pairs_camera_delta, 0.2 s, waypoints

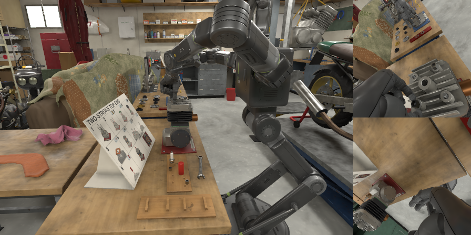R -9 -217 1343, 24 31 -92, 0 95 32, 66, tips 15 6 124, 24 87 125, 6 88 126, -10 40 66, -21 39 59. L -16 -82 990, 2 94 33, 28 31 -91, 9, tips 15 -29 124, 15 -64 126, 7 -44 74, -10 -40 66, -21 -39 59. Base. Camera 499, -2 -94 -33

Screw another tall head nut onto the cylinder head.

R: position x=+0 y=+0 z=+0 rotation rx=+0.0 ry=+0.0 rz=-0.1 grip=+1 thumb thumb_x=-1 thumb_y=-1 thumb_z=+0 middle middle_x=+0 middle_y=+0 middle_z=+0 ring ring_x=+0 ring_y=+0 ring_z=-1 little little_x=+0 little_y=+0 little_z=+0 | L: position x=+0 y=-1 z=+0 rotation rx=+0.0 ry=-18.5 rz=-6.2 grip=-1 thumb thumb_x=+0 thumb_y=+1 thumb_z=+0 index index_x=+0 index_y=+0 index_z=+0 middle middle_x=+0 middle_y=+0 middle_z=+0 ring ring_x=+0 ring_y=+0 ring_z=-1 little little_x=+1 little_y=+0 little_z=+0 | base forward=+0 left=+0 turn_left=+0.0
